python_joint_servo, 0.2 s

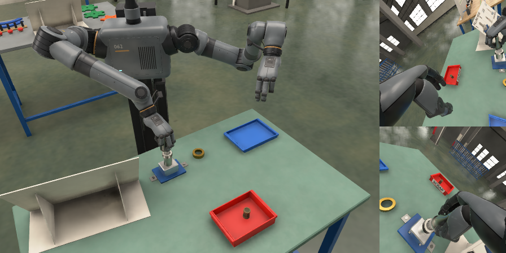R joints 110 35 -107 103 -110 36 -113, 464 108 161, 0 0 -100, 77 64 0, 23, tips 17 25 123, 25 65 124, 6 64 124, -14 43 57. L joints -7 62 45 121 85 -98 -7, 423 478 344, 1 1 -100, -94 34 -1, 44, tips 17 -16 124, 26 -77 125, 6 -77 124, -13 -40 67. Torso joints 701. Base. Camera 1374 169 960, -78 3 -62, 6 100 -3
right.servo_j([1.919, 0.615, -1.861, 1.798, -1.925, 0.634, -1.967])
right.gripper.move(0.023)
right.move_thumb(0.017, 0.025, 0.123)
right.move_index(0.025, 0.065, 0.124)
right.move_middle(0.006, 0.064, 0.124)
right.move_ring(-0.014, 0.043, 0.057)
left.servo_j([-0.117, 1.080, 0.786, 2.108, 1.475, -1.705, -0.116])
left.gripper.move(0.044)
left.move_thumb(0.017, -0.016, 0.124)
left.move_index(0.026, -0.077, 0.125)
left.move_middle(0.006, -0.077, 0.124)
left.move_ring(-0.013, -0.040, 0.067)
torso.move(0.701)
base.move(0.000, 0.000, 0.000)

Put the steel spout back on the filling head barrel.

right.servo_j([1.914, 0.594, -1.855, 1.802, -1.952, 0.646, -1.930])
right.gripper.move(0.008)
right.move_thumb(0.018, 0.042, 0.119)
right.move_index(0.024, 0.057, 0.122)
right.move_middle(0.006, 0.055, 0.121)
right.move_ring(-0.013, 0.043, 0.056)
left.servo_j([-0.118, 1.079, 0.786, 2.110, 1.475, -1.704, -0.114])
left.move_thumb(0.017, -0.016, 0.123)
left.move_index(0.026, -0.076, 0.125)
left.move_ring(-0.013, -0.040, 0.066)
